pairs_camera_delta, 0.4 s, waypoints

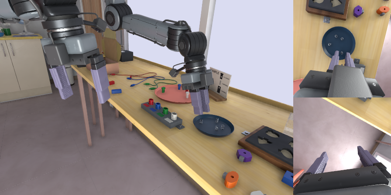R -138 -8 379, 10 89 45, 93 8 -36, 94. L 178 39 553, 18 98 12, -83 22 -51, 22. Base. Camera 312, 1 -91 -41

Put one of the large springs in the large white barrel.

R: position x=+0 y=+0 z=+0 | L: position x=+3 y=+18 z=+3 rotation rx=+0.0 ry=+0.1 rz=+0.0 | base forward=+0 left=+0 turn_left=+0.0
